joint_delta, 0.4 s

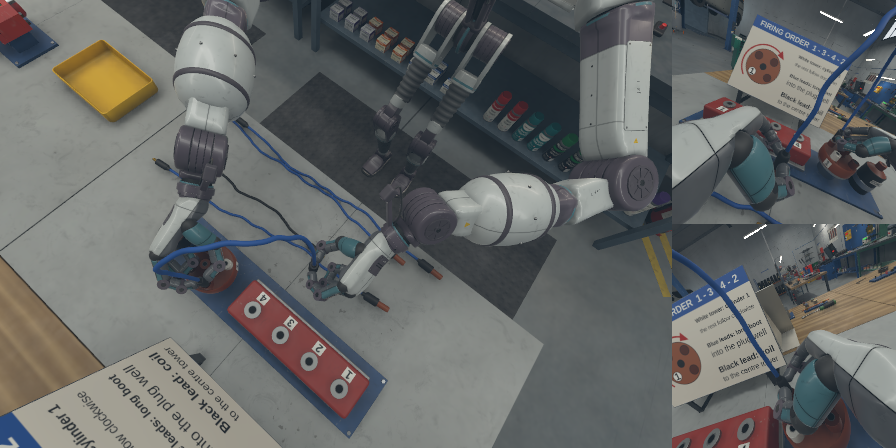R joints 103 21 -90 56 62 -19 91, 1062 17 114, 28 78 -56, 94 -33 0, 2, tips 25 42 134, 27 73 134, 9 56 79. L joints 76 46 -57 96 32 -40 104, 899 151 104, 39 -71 -58, -88 -48 0, 5, tips 25 -41 133, 26 -77 135, 9 -56 78. Torso joints 465. Base. Camera 994 232 719, -31 -16 -94, -64 77 8

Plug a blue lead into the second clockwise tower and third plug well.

R493493498488504506493498t502520490i504482489m500500500 L502499499498502500498495t500496498i501505497m500500500 B500500500
